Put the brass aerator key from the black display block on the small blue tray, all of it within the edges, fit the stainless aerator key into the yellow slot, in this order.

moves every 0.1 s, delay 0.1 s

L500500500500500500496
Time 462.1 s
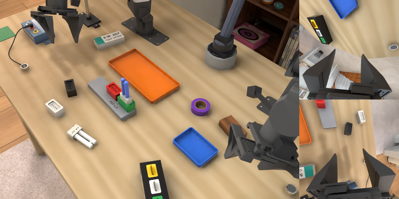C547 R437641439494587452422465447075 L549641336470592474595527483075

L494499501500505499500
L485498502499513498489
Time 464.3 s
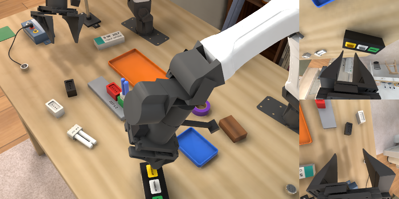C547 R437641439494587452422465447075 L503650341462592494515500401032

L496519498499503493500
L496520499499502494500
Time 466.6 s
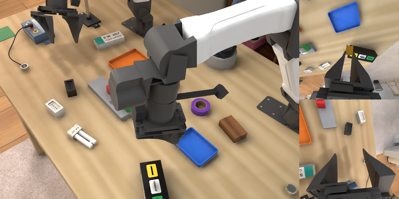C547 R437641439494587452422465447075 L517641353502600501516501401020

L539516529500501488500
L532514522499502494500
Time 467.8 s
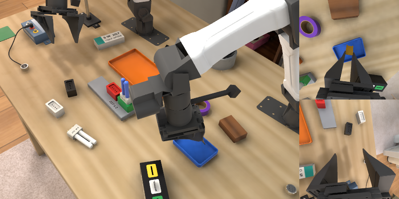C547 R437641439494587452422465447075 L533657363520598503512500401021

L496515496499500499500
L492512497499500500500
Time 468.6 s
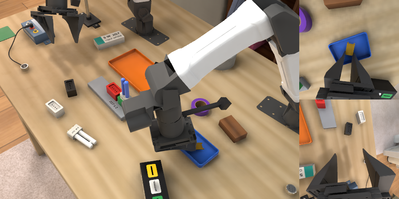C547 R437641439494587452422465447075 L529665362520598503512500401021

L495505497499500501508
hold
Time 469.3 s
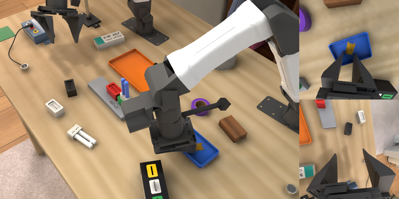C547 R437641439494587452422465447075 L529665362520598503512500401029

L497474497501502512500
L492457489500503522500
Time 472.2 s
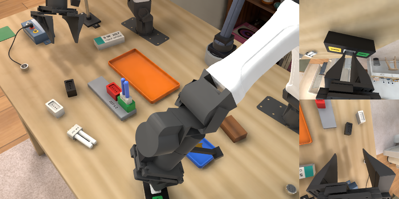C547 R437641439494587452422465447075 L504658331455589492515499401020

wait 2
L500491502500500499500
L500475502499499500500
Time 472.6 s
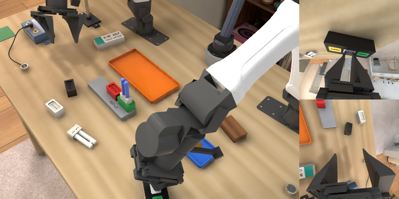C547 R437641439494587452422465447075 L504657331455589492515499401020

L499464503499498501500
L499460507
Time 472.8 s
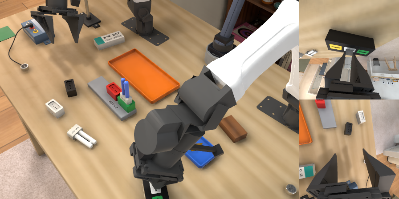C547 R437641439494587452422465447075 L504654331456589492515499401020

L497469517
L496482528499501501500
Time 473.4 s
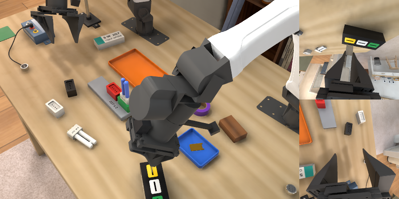C547 R437641439494587452422465447075 L502648340455589492515499401020

L500510501
L499510501
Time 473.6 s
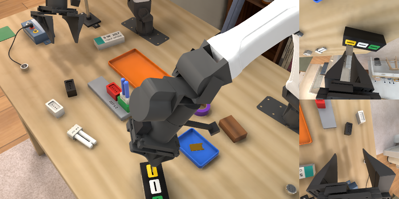C547 R437641439494587452422465447075 L502649341455589493515499401020

hold
hold
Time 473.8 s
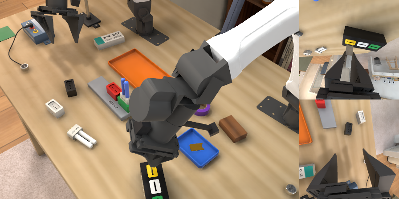C547 R437641439494587452422465447075 L502649341455589492515499401020

hold
L502505501500499499500
L503502500499499500500
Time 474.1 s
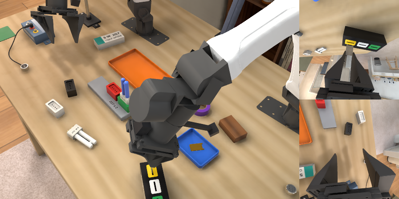C547 R437641439494587452422465447075 L502649341455589492515499401020

L503502501
L503502501
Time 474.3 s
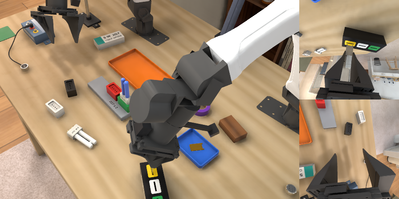C547 R437641439494587452422465447075 L502650340456589492515498401020

L501505500500500500500
L500509501
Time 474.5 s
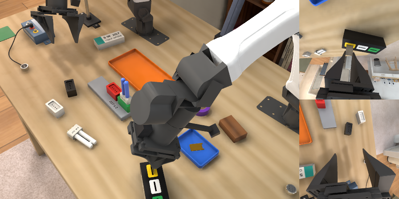C547 R437641439494587452422465447075 L503651341456589492515499401020

L501511501500500499500
L503511501
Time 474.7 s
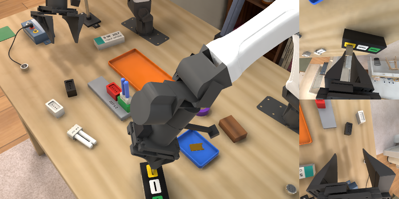C547 R437641439494587452422465447075 L502652341455589492515499401020

L503509501
hold
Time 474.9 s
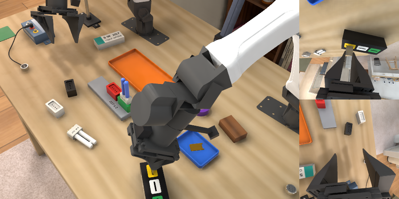C547 R437641439494587452422465447075 L502653341455589492515498401020

hold
hold
L502511502501501498500
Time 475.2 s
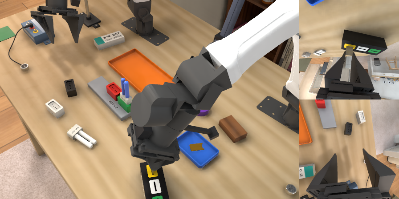C547 R437641439494587452422465447075 L502653341455589492515498401020

L501516503502502498500
L501517503
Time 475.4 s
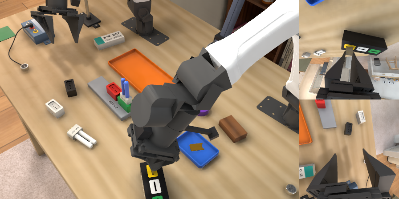C547 R437641439494587452422465447075 L502654341455589492515499401020

L501516503
L501514502
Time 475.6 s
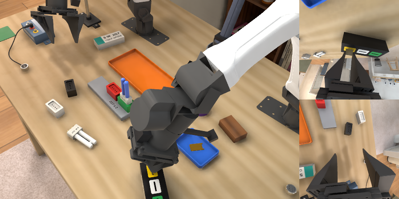C547 R437641439494587452422465447075 L502656341456589493514499401020

L501514503
L501512502
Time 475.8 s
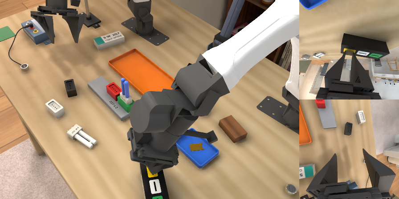C547 R437641439494587452422465447075 L502657341456589493514499401020

L501510503501501499512
hold
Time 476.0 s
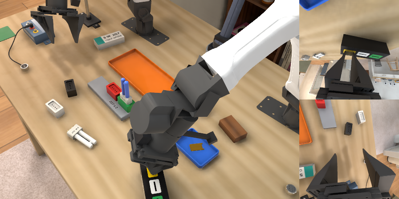C547 R437641439494587452422465447075 L502658341456589493514499401020

L502510501
hold
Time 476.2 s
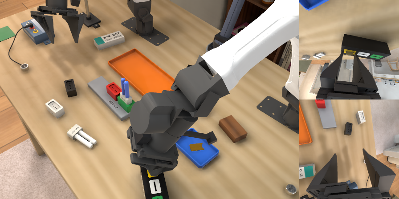C547 R437641439494587452422465447075 L502657341455589493514500401032

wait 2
L500487500500501500500
L500465500500501501500
L507447501
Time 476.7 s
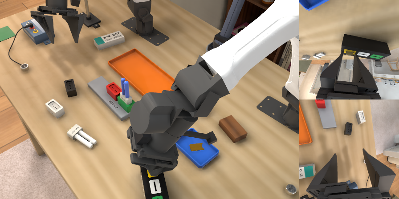C547 R437641439494587452422465447075 L502657341456589493514500401032

L515439502499500503540
L522448506499499503540
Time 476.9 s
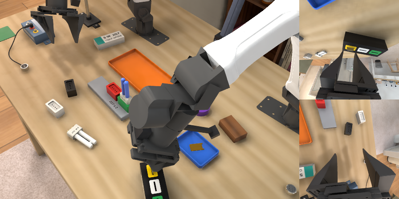C547 R437641439494587452422465447075 L504651341458590495514501401032

L523464509499499502530
L516480507500500501500
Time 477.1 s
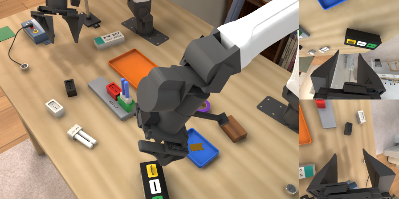C547 R437641439494587452422465447075 L508641343457590494514500401067

hold
hold
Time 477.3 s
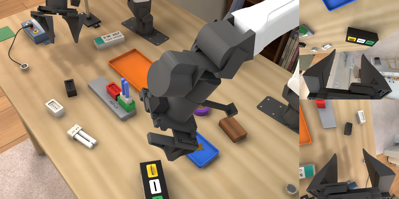C547 R437641439494587452422465447075 L510637344455589493514500401075

hold
hold
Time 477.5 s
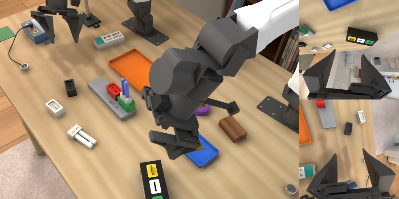C547 R437641439494587452422465447075 L511636344455589493514500401075

hold
hold
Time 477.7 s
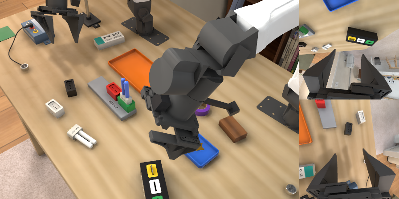C547 R437641439494587452422465447075 L511636344455589493514500401075

hold
hold
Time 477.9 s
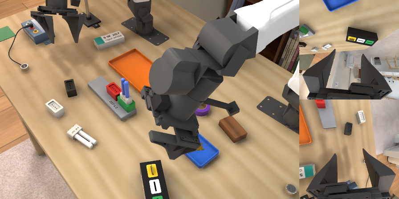C547 R437641439494587452422465447075 L511636344455589493514500401075

hold
hold
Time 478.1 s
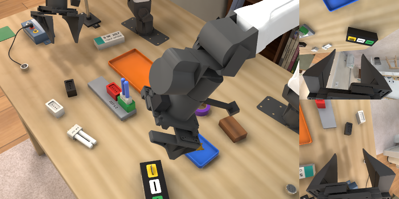C547 R437641439494587452422465447075 L511636344455589493514500401075

done
